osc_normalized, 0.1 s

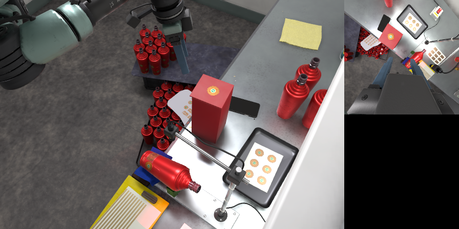R 465 -147 449, 19 -9 -98, -18 -98 5, 50. Camera 363 -637 973, 6 54 -84, 98 -19 -5

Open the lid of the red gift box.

[0.020, 0.049, -0.109, -0.028, -0.081, -0.069, -0.25]
